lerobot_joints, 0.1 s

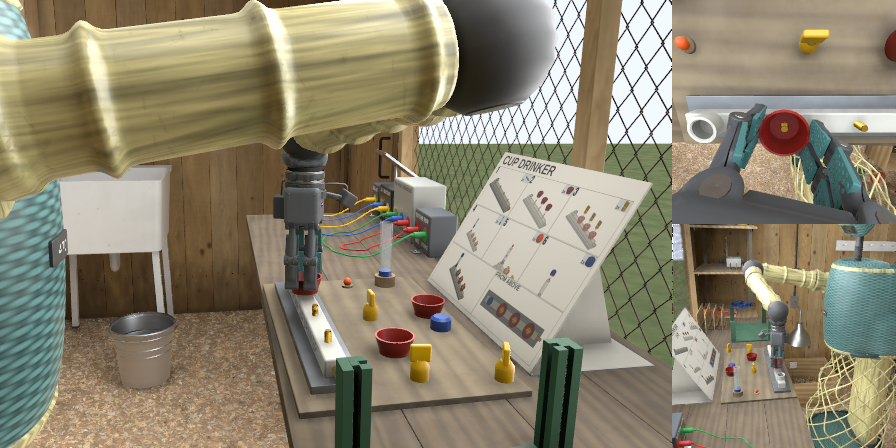R joints 101 -1 80 105 98 77 -60, 502 285 82, -1 0 -100, -28 -96 0, 54. Torso joints 659. Base. Camera 368 -652 374, 19 96 -21, 98 -19 1
{"j1.pos": 100.6, "j2.pos": -0.8, "j3.pos": 79.5, "j4.pos": 105.0, "j5.pos": 98.2, "j6.pos": 77.1, "j7.pos": -60.0, "grip.pos": 49, "t1.pos": 659.1, "forward.pos": 0.0, "left.pos": 0.0, "turn_left.pos": 0.0}

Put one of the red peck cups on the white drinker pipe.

{"j1.pos": 100.4, "j2.pos": -0.9, "j3.pos": 79.2, "j4.pos": 105.0, "j5.pos": 97.8, "j6.pos": 76.8, "j7.pos": -60.0, "grip.pos": 46, "t1.pos": 659.1, "forward.pos": 0.1, "left.pos": 0.0, "turn_left.pos": 0.0}
